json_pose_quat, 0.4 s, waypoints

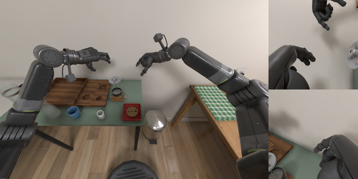R 584 -116 212, -6 61 -79, 100 10 0, 58, tips 15 -3 124, 15 97 125, 6 44 74, -10 40 66, -21 39 59. L 616 101 232, 58 -21 -79, -24 88 -41, 80, tips 15 1 124, 24 -94 126, 6 -94 125, -10 -40 66, -21 -39 59. Base. Camera 140 -13 499, 69 -12 -71, -15 -99 2
{"right": {"position": [0.584, -0.116, 0.212], "rotation": [0.240, -0.636, -0.701, -0.218], "gripper": 0.058, "thumb": [0.015, -0.003, 0.124], "index": [0.015, 0.097, 0.125], "middle": [0.006, 0.044, 0.074], "ring": [-0.010, 0.040, 0.066], "little": [-0.021, 0.039, 0.059]}, "left": {"position": [0.616, 0.101, 0.232], "rotation": [0.278, -0.178, 0.929, -0.166], "gripper": 0.080, "thumb": [0.015, 0.001, 0.124], "index": [0.024, -0.094, 0.126], "middle": [0.006, -0.094, 0.125], "ring": [-0.010, -0.040, 0.066], "little": [-0.021, -0.039, 0.059]}, "base": [0.000, 0.000, 0.000]}

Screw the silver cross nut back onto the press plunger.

{"done": true}
